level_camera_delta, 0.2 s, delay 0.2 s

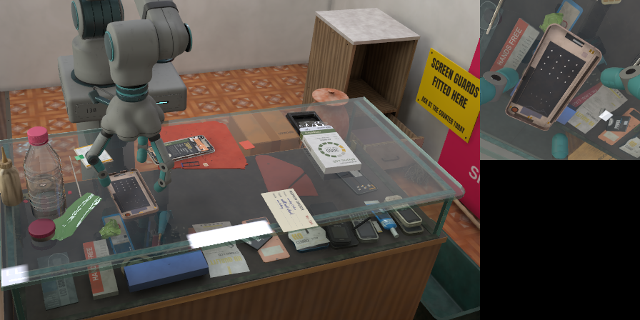R -165 686 927, 0 100 0, 89 0 45, 104, tips 0 -62 179, 53 31 179, -53 31 179. Camera 734, 4 57 82, 100 -7 0

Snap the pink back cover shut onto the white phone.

R501513501500501500500t500500500i500501500m500500500
